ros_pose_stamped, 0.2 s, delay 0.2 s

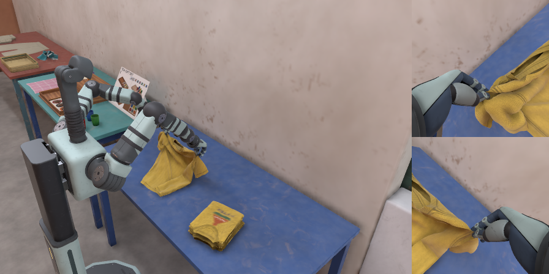R 597 -100 200, 3 20 -98, 100 2 3, 0, tips 10 36 105, 19 41 105, 2 43 106, -11 38 102. L 594 175 199, 2 -20 -98, -100 1 -2, 0, tips 15 -36 104, 18 -45 106, 4 -39 105, -10 -38 102. Base. Camera -313 -1222 1151, 56 65 -51, 76 -64 2
right_pose: {position: {x: 0.5965, y: -0.1000, z: 0.1996}, orientation: {x: -0.696, y: -0.711, z: -0.082, w: 0.059}}
right_gripper: {position: 0.0000}
right_thumb: {thumb_x: 0.0100, thumb_y: 0.0360, thumb_z: 0.1049}
right_index: {index_x: 0.0186, index_y: 0.0407, index_z: 0.1051}
right_middle: {middle_x: 0.0024, middle_y: 0.0429, middle_z: 0.1061}
right_ring: {ring_x: -0.0109, ring_y: 0.0384, ring_z: 0.1021}
left_pose: {position: {x: 0.5939, y: 0.1753, z: 0.1989}, orientation: {x: 0.698, y: -0.709, z: 0.079, w: 0.064}}
left_gripper: {position: 0.0000}
left_thumb: {thumb_x: 0.0149, thumb_y: -0.0358, thumb_z: 0.1043}
left_index: {index_x: 0.0185, index_y: -0.0452, index_z: 0.1063}
left_middle: {middle_x: 0.0038, middle_y: -0.0395, middle_z: 0.1050}
left_ring: {ring_x: -0.0101, ring_y: -0.0377, ring_z: 0.1024}
base: {forward: 0.0000, left: 0.0000, turn_left: 0.000}

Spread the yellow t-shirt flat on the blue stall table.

right_pose: {position: {x: 0.5694, y: -0.1026, z: 0.2618}, orientation: {x: -0.683, y: -0.723, z: -0.097, w: 0.044}}
right_thumb: {thumb_x: 0.0153, thumb_y: 0.0572, thumb_z: 0.0955}
right_index: {index_x: 0.0160, index_y: 0.0279, index_z: 0.0991}
right_middle: {middle_x: 0.0037, middle_y: 0.0345, middle_z: 0.1022}
right_ring: {ring_x: -0.0109, ring_y: 0.0383, ring_z: 0.1021}
left_pose: {position: {x: 0.5686, y: 0.1797, z: 0.2615}, orientation: {x: 0.687, y: -0.719, z: 0.094, w: 0.051}}
left_thumb: {thumb_x: 0.0193, thumb_y: -0.0750, thumb_z: 0.0764}
left_index: {index_x: 0.0148, index_y: -0.0182, index_z: 0.0913}
left_middle: {middle_x: 0.0047, middle_y: -0.0277, middle_z: 0.0970}
left_ring: {ring_x: -0.0100, ring_y: -0.0377, ring_z: 0.1023}
base: {forward: -0.0001, left: 0.0000, turn_left: 0.000}
